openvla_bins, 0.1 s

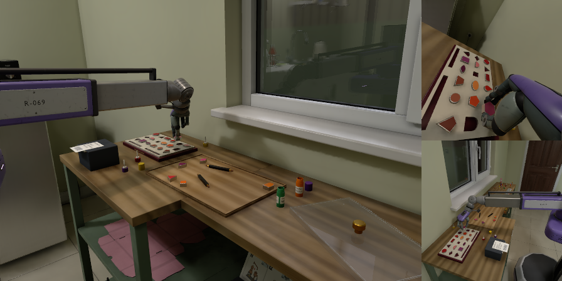R -136 -20 1312, 2 95 32, -22 -30 93, 25, tips 15 26 122, 24 64 123, 6 66 123, -8 31 75, -18 32 68. Base. Camera 429, -3 -96 -29

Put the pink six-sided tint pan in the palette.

129 130 136 128 130 129 60 128 128 128 128 128 128 128 128 128 128 128 128 128 128 128 128 128 128
